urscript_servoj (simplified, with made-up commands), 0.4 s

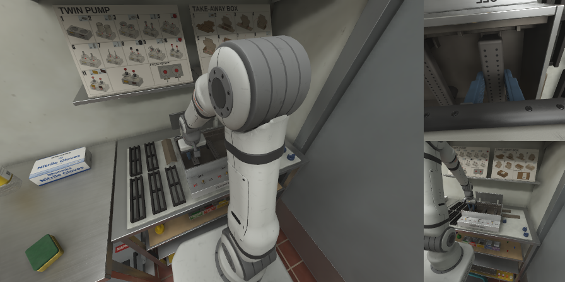R joints -6 8 128 -2 34 5, 474 41 1005, 17 0 -98, -4 100 0, 30. Torso joints 505. Base. Camera 1 121 1542, 68 -25 -68, -35 -94 0
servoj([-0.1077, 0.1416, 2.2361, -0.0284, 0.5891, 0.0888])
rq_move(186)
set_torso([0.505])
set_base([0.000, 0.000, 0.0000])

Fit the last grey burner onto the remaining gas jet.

servoj([-0.1088, 0.1599, 2.2478, -0.0307, 0.5574, 0.0924])
rq_move(254)
set_base([0.000, 0.000, -0.0001])
